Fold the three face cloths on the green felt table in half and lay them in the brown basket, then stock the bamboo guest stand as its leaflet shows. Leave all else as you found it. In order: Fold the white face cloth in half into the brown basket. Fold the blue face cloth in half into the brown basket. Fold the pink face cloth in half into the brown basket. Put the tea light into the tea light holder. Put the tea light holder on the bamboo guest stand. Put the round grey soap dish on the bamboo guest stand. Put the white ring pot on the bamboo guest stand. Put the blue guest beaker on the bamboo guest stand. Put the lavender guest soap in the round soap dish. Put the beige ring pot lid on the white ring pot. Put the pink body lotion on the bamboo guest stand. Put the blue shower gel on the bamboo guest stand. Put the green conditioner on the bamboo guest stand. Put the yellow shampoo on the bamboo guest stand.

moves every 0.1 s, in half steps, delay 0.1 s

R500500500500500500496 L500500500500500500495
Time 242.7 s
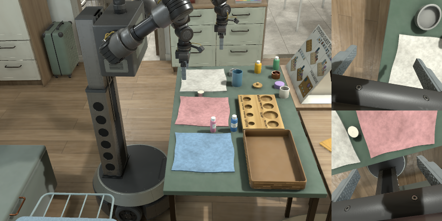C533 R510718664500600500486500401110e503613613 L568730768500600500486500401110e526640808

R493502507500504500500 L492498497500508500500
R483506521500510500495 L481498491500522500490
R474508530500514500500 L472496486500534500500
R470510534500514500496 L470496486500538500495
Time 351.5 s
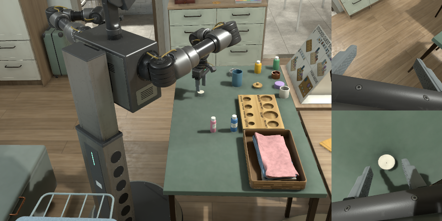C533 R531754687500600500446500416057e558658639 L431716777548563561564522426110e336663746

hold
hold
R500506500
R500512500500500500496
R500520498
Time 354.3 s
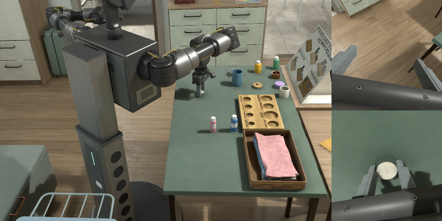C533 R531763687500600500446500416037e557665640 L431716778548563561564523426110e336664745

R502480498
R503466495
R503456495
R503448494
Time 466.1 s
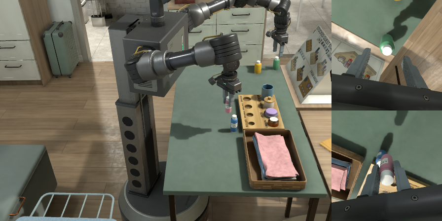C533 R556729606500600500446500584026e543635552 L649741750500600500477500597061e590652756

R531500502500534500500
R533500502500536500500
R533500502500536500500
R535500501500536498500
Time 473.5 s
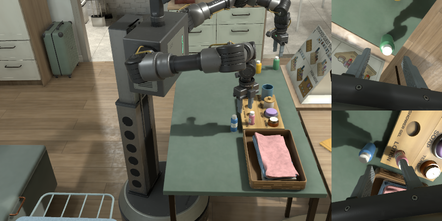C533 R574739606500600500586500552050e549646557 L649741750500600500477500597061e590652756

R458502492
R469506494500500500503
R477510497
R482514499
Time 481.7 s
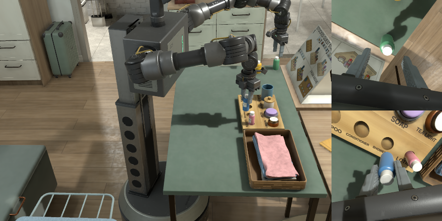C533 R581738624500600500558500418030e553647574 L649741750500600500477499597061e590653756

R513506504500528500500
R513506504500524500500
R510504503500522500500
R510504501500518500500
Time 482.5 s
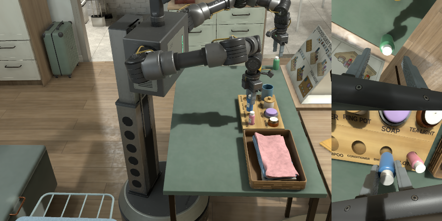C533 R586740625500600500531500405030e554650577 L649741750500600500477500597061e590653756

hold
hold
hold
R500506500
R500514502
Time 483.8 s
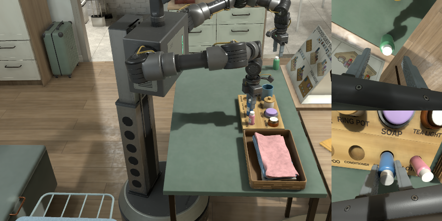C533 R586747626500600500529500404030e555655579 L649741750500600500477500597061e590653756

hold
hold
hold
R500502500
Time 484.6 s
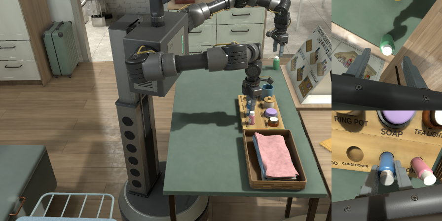C533 R586750626500600500529500404030e555656578 L649741750500600500477500597061e590653756

R500506500
hold
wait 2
R500500500500500500518
hold
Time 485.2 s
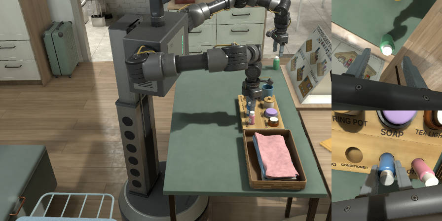C533 R586751626500600500529500404030e555658579 L649741750500600500477500597061e590653756

hold
R500498498
hold
hold
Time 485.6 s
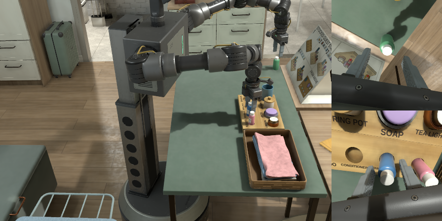C533 R586751626500600500529500404048e555658579 L649741750500600500477500597061e590653756

hold
R498490500 L498506498
R498480500 L498514498
R498464500 L496522499
R498456498e494460497 L496524499
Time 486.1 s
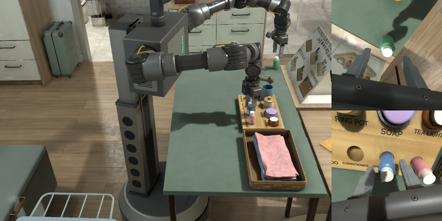C533 R586748626500600500529500404048e555656578 L648742750500600500477499597061e590654756

R498450498e494460497 L498526498
R496450499500500500503e493464495 L500524498498500498497e501522504
R491456493500498500500e492470487 L500524500
R486462484500496500509e491472477 L500524502500500500500
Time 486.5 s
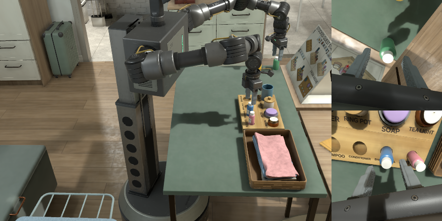C533 R585738625500600500529500404048e554649577 L648748750500600500477500597061e590657756

R477462469500494500500e487468461 L500524500500500500497
R468462456500490500508e481458452 L500524498
R460464445500488500500e476456441 L498520498
R455464438500488500509e472462431 L498516498
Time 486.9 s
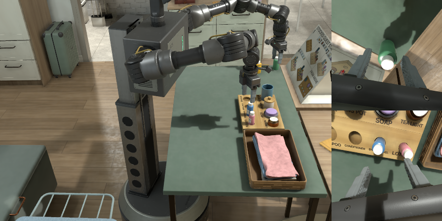C533 R580731619500600500534500406064e551642571 L648753750500600500477500597057e591661756

R453468436500488502500e470470428 L498512500
R452472432500488502506e465474426 L500508500500500500497
R452480434500488502500e464478428
R455484436500490500506
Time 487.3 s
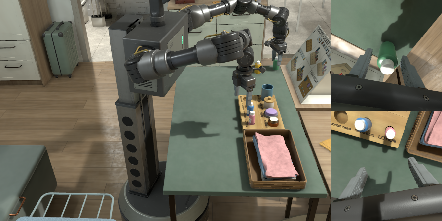C533 R571725606500600500542500409080e545635556 L648755750500600500477500597054e591662756

R457488437500492500500
R459490435500494500506 L500500500
R458494431498496502500
R457496425498496502505e451484438
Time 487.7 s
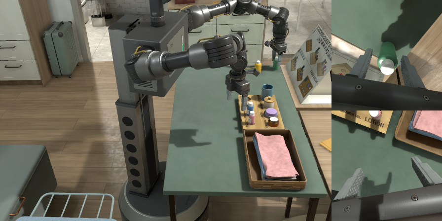C533 R562722593501600500547500412091e537633542 L648755750500600500477500597054e591662756

R455496422500496500500e442482435
R453494422500494500505e438488432
R453494422e438498434
R457496423500496502505e437502438
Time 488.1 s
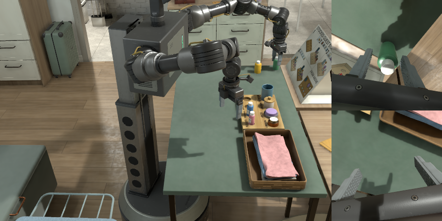C533 R553721577500600500550500413101e526630529 L648755750500600500477500597054e591662756

R462496429
R463498435500496500500
R468498444e445492465
R473498453498498500503e455482480
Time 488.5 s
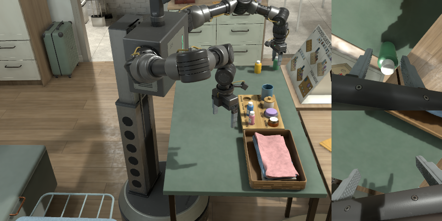C533 R545721563500600501552500415106e513631516 L648755750500600500477500597054e591662756

R481498468e470488488
R487498480e478496489
hold
hold
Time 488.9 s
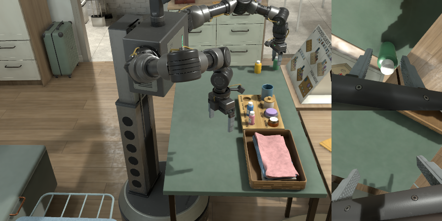C533 R541720557500600500553500415109e505629513 L648755750500600500477500597054e591662756

hold
R500500500 L500500500500500500497
hold
hold
L500500500500500500497
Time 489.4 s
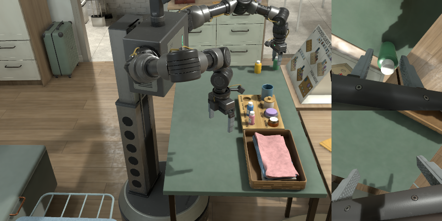C533 R541720557500600500553500415109e505629513 L648755750500600500477500597051e591662756

hold
L500500500500500500497
hold
L500498500500500500497
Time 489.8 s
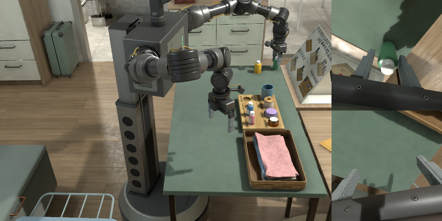C533 R541720557500600500553500415109e505629513 L648755750500600500477500597045e591662756

hold
L498498500500500500497
L498500500
L500500500500500500497
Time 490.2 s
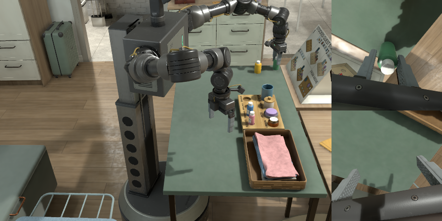C533 R541720557500600500553500415109e505629513 L648755750500600500477500597039e591662756

hold
L500500498500500500497
hold
L500500500500500500497
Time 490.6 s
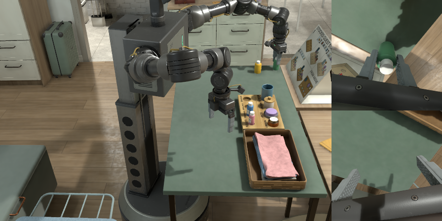C533 R541720557500600500553500415109e505629513 L648755750500600500477500597034e591662756

hold
hold
L500500500500500500497
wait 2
L500492498
L498482498
L497468496
L495460495
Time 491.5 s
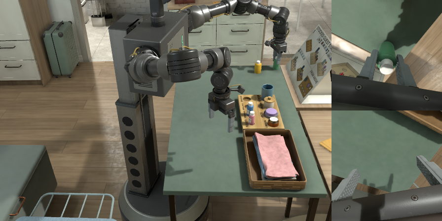C533 R541720557500600500553500415109e505629513 L648754750500600500477500597034e591662756

L495454491
L495454491
L494462487
L490470485502496500500
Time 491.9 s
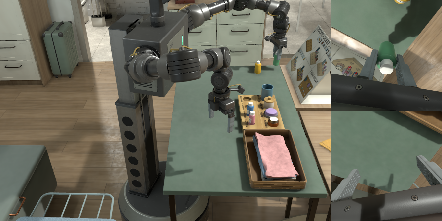C533 R541720557500600500553500415109e505629513 L647745748500600500477500597034e590657758

L485474476500492500500
L477472467500486500500
L470474458500478500500
L465476450500472500500
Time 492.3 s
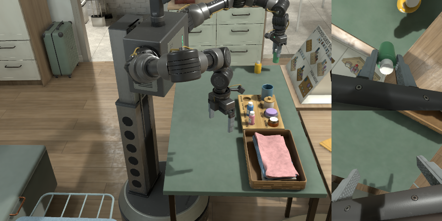C533 R541720557500600500553500415109e505629513 L644739744500600500472500596034e588654760

L460476443500468500500e489482510
L455478438500464500500e493480505
L452480432500462500500e496476499
L450482428498460502500e499478494
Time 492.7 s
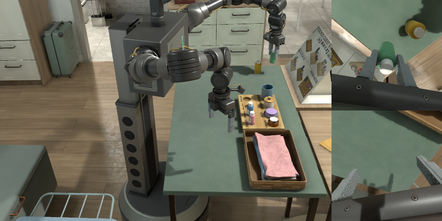C533 R541720557500600500553500415109e505629513 L636735733501600501452500588034e585651762

L450484428498458502500e502476488
L452486430498458500500e504478485
L452490432500460500500e507480481
L455492436500462500500e509488481
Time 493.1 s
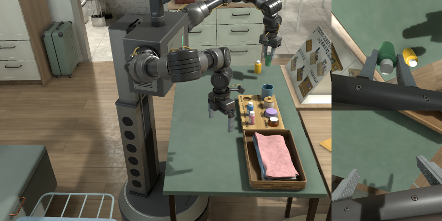C533 R541720557500600500553500415109e505629513 L626732718500600500429500570034e586646760

L457496439498464502500e513494476
L462498443498466502500e513494476
L462500445500468502500
L460500445500468500500
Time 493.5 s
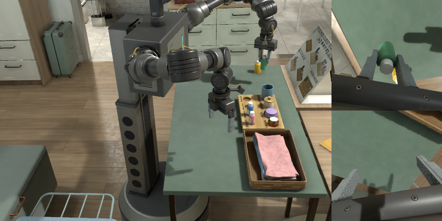C533 R541720557500600500553500415109e505629513 L618731706500600500413500550034e588644756

L458500445498466500500e512482468
L458502445498466500500e511476464
L458502447500466500500e515482460
L458502447500466500500e517492459
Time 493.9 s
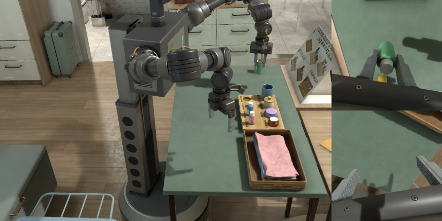C533 R541720557500600500553500415109e505629513 L609731695500600500404500529034e590641749

L460502445500466500500
L462502447498466502500
L465502448498468502500
L466504448500470500500
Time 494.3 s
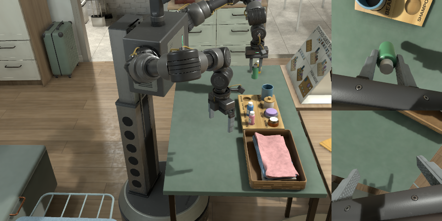C533 R541720557500600500553500415109e505629513 L601731684500600500400500506034e594640740

L469504450500472500500
L471504450500472500500
L475504451500474500500e511494448
L479504450498476500500e509496446
